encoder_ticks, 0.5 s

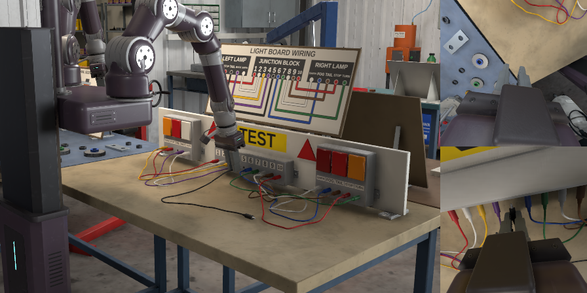R joints -8 39 55 65 -18 7 26, 496 -138 59, 24 -1 -97, -1 -100 0, 11. L joints 40 17 18 117 17 29 -100, 331 375 261, 9 -11 -99, -71 -71 1, 21. Torso joints 877. Base. Camera -802 -1442 530, 67 71 -21, 73 -69 0
1960,2493,2675,2788,1839,2129,2347,11,2504,2239,2249,3380,2240,2381,915,21,877,0,0,2048

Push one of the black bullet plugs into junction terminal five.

1963,2527,2629,2788,1874,2141,2308,0,2504,2239,2249,3380,2240,2381,914,21,877,0,0,2048
